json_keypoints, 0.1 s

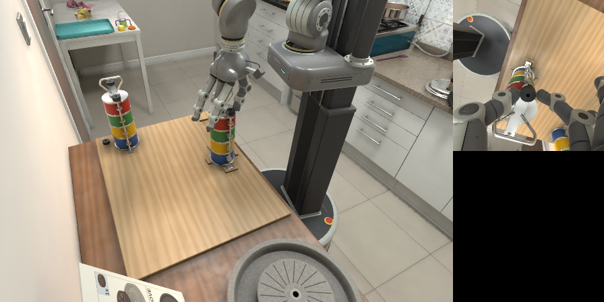R 378 216 258, 0 0 -100, 86 52 0, 25, tips 0 -26 176, 30 108 169, 0 23 177, -30 109 168. Base. Camera 569 918 701, -19 -74 -64, -97 24 1
{"arm": {"points": [377.3, 215.7, 377.9, 358.3, 204.1, 257.8, 397.3, 227.5, 258.0], "thumb": [0.0, -26.2, 175.6], "index": [30.3, 107.9, 169.4], "middle": [0.0, 22.6, 177.4], "ring": [-30.3, 108.7, 168.0]}, "base": [0.0, 0.0, 0.000]}

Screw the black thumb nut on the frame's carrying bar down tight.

{"arm": {"points": [377.0, 215.7, 377.8, 364.4, 196.8, 257.7, 390.5, 235.0, 257.9], "thumb": [0.0, -25.8, 175.4], "index": [30.3, 112.9, 166.4], "middle": [0.0, 23.6, 177.4], "ring": [-30.3, 113.3, 165.5]}}
